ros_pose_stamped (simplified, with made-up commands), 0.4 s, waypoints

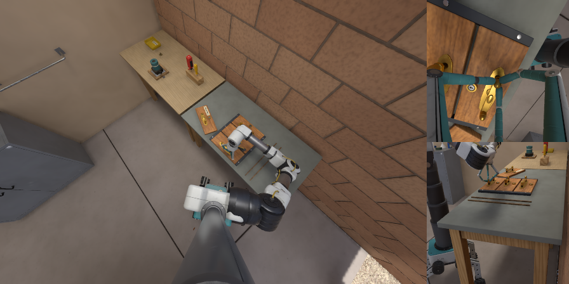R 387 -54 26, 0 0 -100, -73 68 0, 11, tips 0 -12 167, 11 4 166, -10 9 167. Base. Camera 33 4 1124, 35 8 -93, 21 -98 0
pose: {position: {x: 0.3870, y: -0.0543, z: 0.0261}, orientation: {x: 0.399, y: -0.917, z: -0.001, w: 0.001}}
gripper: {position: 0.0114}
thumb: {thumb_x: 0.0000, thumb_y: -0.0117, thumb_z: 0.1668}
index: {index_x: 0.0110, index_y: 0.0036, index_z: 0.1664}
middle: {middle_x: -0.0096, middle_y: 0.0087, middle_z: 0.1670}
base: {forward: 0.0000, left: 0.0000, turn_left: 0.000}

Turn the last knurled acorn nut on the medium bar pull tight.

pose: {position: {x: 0.3870, y: -0.0548, z: 0.0261}, orientation: {x: 0.437, y: -0.899, z: -0.004, w: 0.003}}
gripper: {position: 0.0000}
thumb: {thumb_x: 0.0000, thumb_y: 0.0017, thumb_z: 0.1594}
index: {index_x: -0.0113, index_y: 0.0021, index_z: 0.1534}
middle: {middle_x: 0.0059, middle_y: -0.0088, middle_z: 0.1540}
base: {forward: 0.0001, left: 0.0000, turn_left: 0.000}
